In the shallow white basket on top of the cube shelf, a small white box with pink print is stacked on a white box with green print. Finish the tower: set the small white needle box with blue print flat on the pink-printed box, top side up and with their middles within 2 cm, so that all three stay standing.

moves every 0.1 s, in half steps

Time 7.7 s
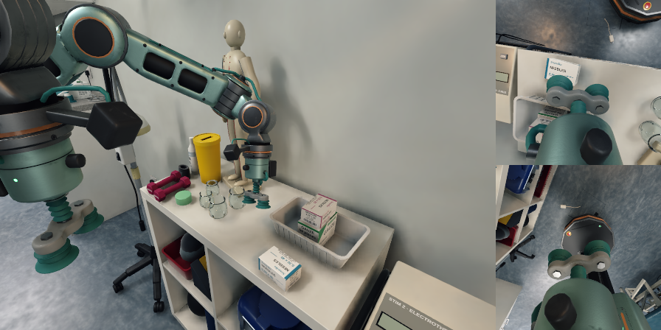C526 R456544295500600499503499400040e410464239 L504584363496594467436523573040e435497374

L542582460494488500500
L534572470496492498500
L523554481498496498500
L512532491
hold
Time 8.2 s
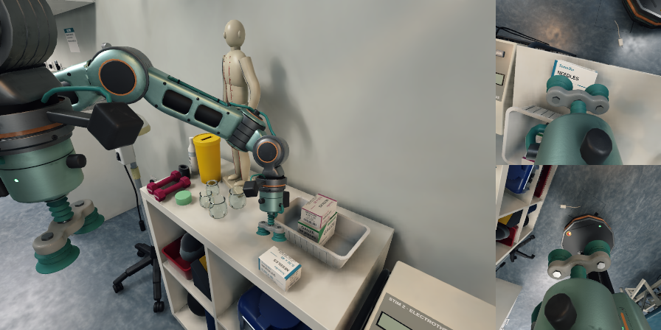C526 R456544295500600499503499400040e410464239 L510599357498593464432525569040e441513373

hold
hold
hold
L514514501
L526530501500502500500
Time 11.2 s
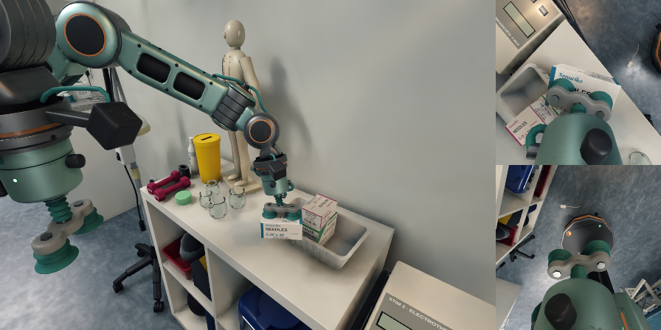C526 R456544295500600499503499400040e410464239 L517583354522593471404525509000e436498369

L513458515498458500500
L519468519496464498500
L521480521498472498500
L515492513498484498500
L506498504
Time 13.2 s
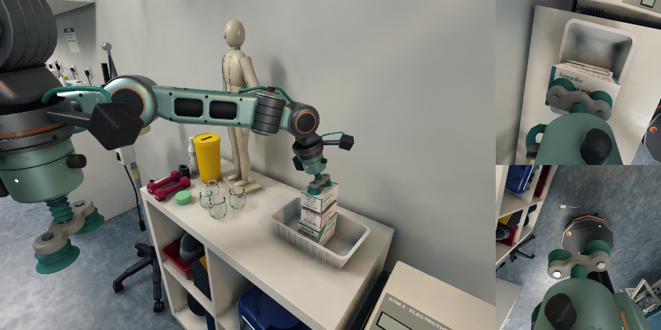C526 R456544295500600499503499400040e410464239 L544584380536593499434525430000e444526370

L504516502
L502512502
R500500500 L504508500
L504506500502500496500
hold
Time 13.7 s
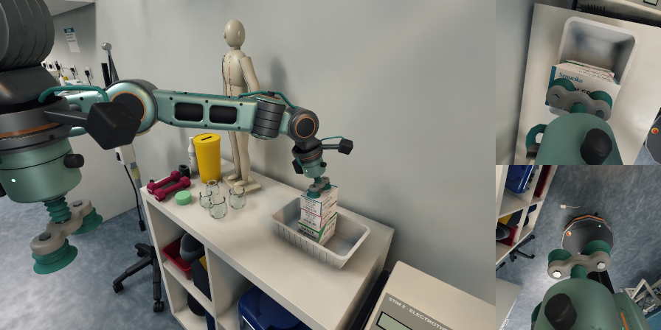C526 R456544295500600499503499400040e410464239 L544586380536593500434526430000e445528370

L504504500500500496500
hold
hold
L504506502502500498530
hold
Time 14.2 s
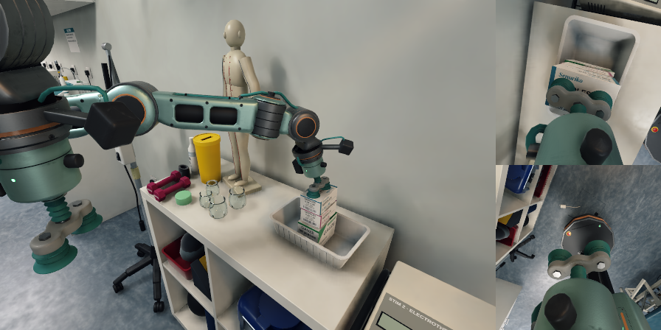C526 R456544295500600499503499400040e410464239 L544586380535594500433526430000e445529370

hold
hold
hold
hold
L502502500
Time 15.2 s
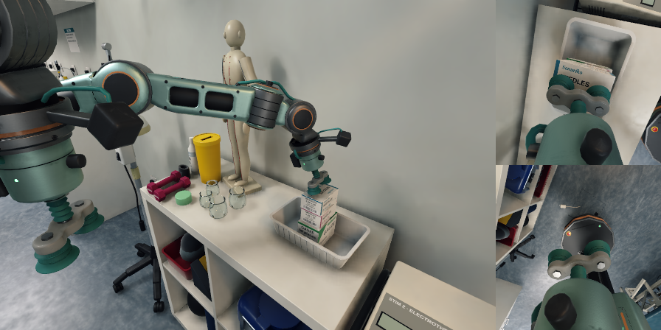C526 R456544295500600499503499400040e410464239 L542580380537593501434527430040e443519370

L472426499
L470422499
L472430501
L478446501
L486464499
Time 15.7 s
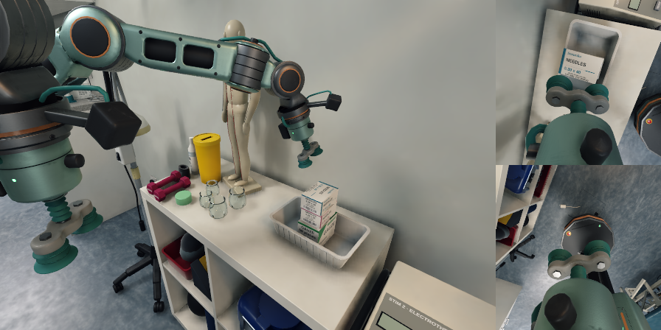C526 R456544295500600499503499400040e410464239 L534561380537593501434527430040e436500372

L494484500
hold
hold
hold
hold
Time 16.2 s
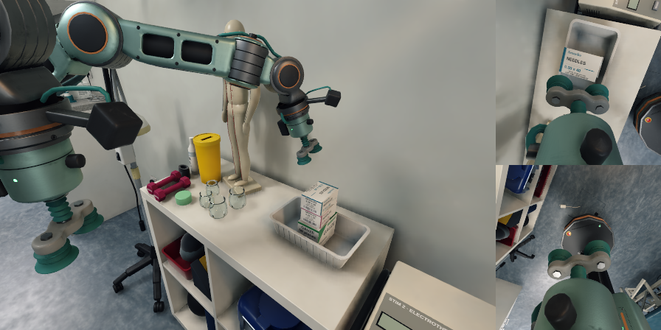C526 R456544295500600499503499400040e410464239 L534560380537593500434527430040e435498372

hold
hold
hold
hold
hold
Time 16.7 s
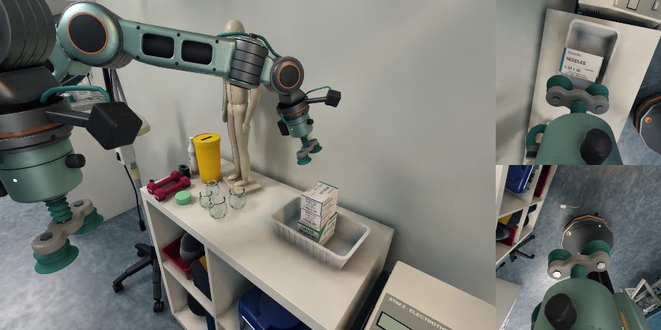C526 R456544295500600499503499400040e410464239 L534560380537593500434527430040e435498372

done
